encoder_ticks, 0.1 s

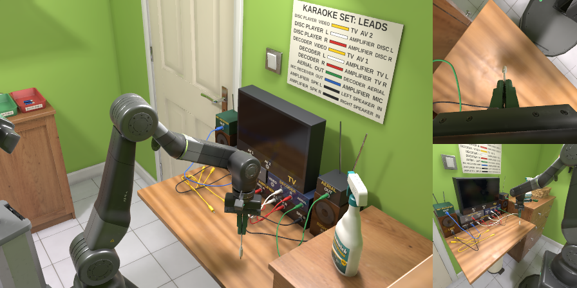R joints 20 28 90 -5 66 -51, 446 -233 918, -9 -6 -99, -55 83 1, 3. Torso joints 365. Base. Camera -393 -850 1822, 66 57 -49, 65 -76 -1
2279,2370,3068,1987,2800,1463,3,365,0,0,2048

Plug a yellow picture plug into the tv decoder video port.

2253,2404,3065,1953,2799,1506,0,365,0,0,2048
